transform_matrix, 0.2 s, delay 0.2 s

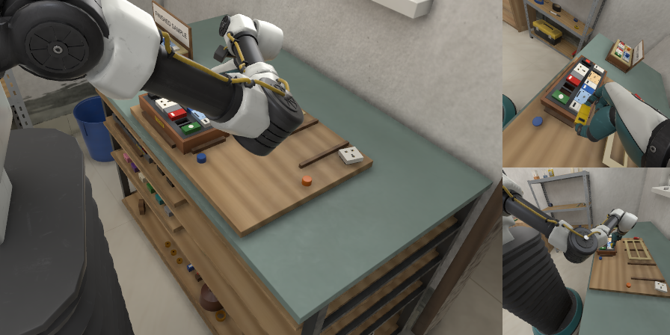R 424 -453 128, -16 15 -97, 91 41 -8, 25, tips 15 19 124, 15 73 125, 6 45 63, -10 42 56, -22 42 51. Base. Camera -459 -249 743, 70 -24 -67, -28 -96 4
matrix: -0.390 0.907 -0.161 0.424 0.897 0.413 0.154 -0.453 0.206 -0.084 -0.975 0.128; gripper: 0.025; thumb: 0.015 0.019 0.124; index: 0.015 0.073 0.125; middle: 0.006 0.045 0.063; ring: -0.010 0.042 0.056; little: -0.022 0.042 0.051
base: 0.000 0.000 0.000

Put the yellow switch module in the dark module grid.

matrix: -0.005 0.995 -0.099 0.475 0.984 0.022 0.178 -0.431 0.180 -0.097 -0.979 0.127; gripper: 0.010; thumb: 0.017 0.039 0.120; index: 0.018 0.054 0.121; little: -0.022 0.041 0.051
